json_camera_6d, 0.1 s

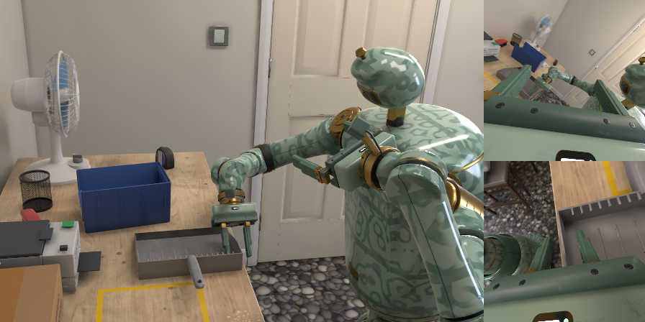R -9 226 1328, 12 93 -35, -97 4 -23, 42. L 145 -29 947, -51 -28 81, 80 -51 33, 110. Camera 1585, 4 -92 -38
{"right": {"position": [-0.009, 0.226, 1.328], "rotation": [0.199, -0.373, -0.906, -0.972, 0.041, -0.231], "gripper": 0.042}, "left": {"position": [0.145, -0.029, 0.947], "rotation": [-0.321, -0.814, -0.484, 0.797, -0.508, 0.326], "gripper": 0.110}}

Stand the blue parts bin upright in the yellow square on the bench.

{"right": {"position": [-0.009, 0.221, 1.327], "rotation": [0.201, -0.371, -0.907, -0.972, 0.040, -0.231], "gripper": 0.042}, "left": {"position": [0.145, -0.029, 0.947], "rotation": [-0.320, -0.815, -0.484, 0.798, -0.507, 0.326], "gripper": 0.110}}
